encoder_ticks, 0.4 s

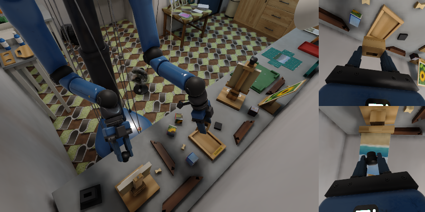R joints -22 -2 107 -29 -60 15, 574 -117 1043, 79 -13 -59, -5 96 -28, 32. L joints 0 17 90 -11 -84 26, 625 254 1012, 39 19 -90, -45 89 -1, 53. Torso joints 828. Base. Camera 821 -141 1639, -51 35 -79, 53 85 3
1798,2027,3266,1718,1370,2221,32,2042,2246,3067,1921,1095,2349,53,828,0,0,2048

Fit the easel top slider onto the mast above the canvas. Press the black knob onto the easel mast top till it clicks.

1795,2029,3267,1704,1380,2220,0,1941,2307,3082,1910,1000,2386,44,828,0,0,2048
